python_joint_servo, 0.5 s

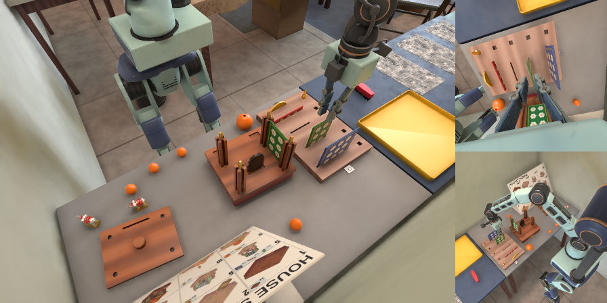R joints -15 46 19 84 -17 53 -51, 537 261 134, -1 -1 -100, 100 0 -1, 18. Torso joints 383. Base. Camera 804 -210 629, -50 29 -81, 54 84 -4
arm.servo_j([-0.262, 0.804, 0.325, 1.465, -0.295, 0.928, -0.893])
arm.gripper.move(0.018)
torso.move(0.383)
base.move(0.000, 0.000, 0.000)

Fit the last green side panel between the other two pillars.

arm.servo_j([-0.259, 0.808, 0.327, 1.475, -0.297, 0.908, -0.897])
